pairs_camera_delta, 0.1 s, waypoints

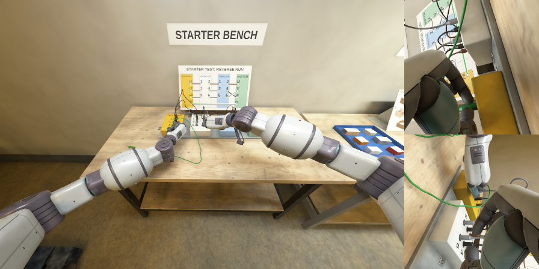R 68 -52 782, 3 1 100, -99 -11 3, 11, tips 25 36 133, 26 80 135, 8 54 93. L -180 -54 855, -49 -39 78, -82 50 -26, 0, tips 20 -46 133, 27 -71 136, 9 -56 78. Base. Head 0 43. Camera 622, 0 -73 -68

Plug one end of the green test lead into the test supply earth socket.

R: position x=+0 y=-1 z=+0 rotation rx=+0.5 ry=-0.4 rz=+0.0 grip=+1 thumb thumb_x=+0 thumb_y=+0 thumb_z=+0 index index_x=+0 index_y=+0 index_z=+0 middle middle_x=+0 middle_y=+0 middle_z=+2 | L: position x=-2 y=+0 z=+1 rotation rx=-0.3 ry=+0.0 rz=-0.1 thumb thumb_x=+0 thumb_y=+0 thumb_z=+0 index index_x=+0 index_y=-1 index_z=+0 middle middle_x=+0 middle_y=+0 middle_z=+0 | base forward=+0 left=+0 turn_left=+0.0 | head pan=+1.0 tilt=-0.2
